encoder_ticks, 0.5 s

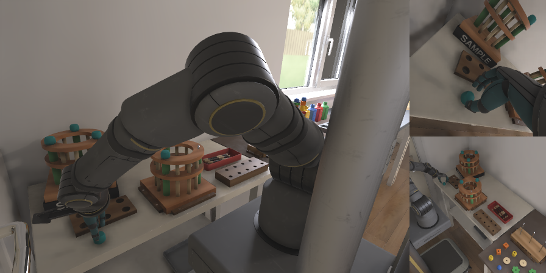R joints -99 50 -49 105 -2 34 87, 372 312 35, 0 -1 -100, 92 -38 0, 31, tips 13 18 105, 20 61 105, 6 61 105. Torso joints 538. Base. Camera -122 392 442, 73 -60 -34, -62 -78 3
925,2618,1486,3247,2024,2432,3040,31,13,18,105,20,61,105,6,61,105,538,0,0,2048

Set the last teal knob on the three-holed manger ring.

934,2648,1503,3245,2035,2405,3053,8,13,22,104,20,55,105,6,55,105,538,0,0,2048
